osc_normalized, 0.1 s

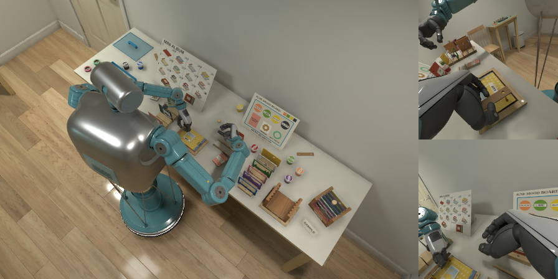R 380 -332 987, 0 82 -58, 100 0 0, 12, tips 15 33 124, 21 60 125, 4 60 125. L 347 -98 843, -30 7 -95, 21 98 1, 8, tips 18 -30 107, 18 -61 107, 6 -45 64. Base. Camera -414 -697 2438, 43 24 -87, 50 -87 1

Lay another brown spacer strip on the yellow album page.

[0.000, 0.000, 0.000, 0.000, 0.000, 0.000, 0.75, 0.000, 0.000, 0.000, 0.000, 0.000, 0.000, 0.000, 0.000, 0.000, 0.000, -0.001, -0.003, 0.033, -0.004, 0.000, 1.00, 0.000, 0.000, 0.000, 0.000, 0.000, 0.000, 0.000, 0.000, 0.000, 0.000, 0.000, 0.000]
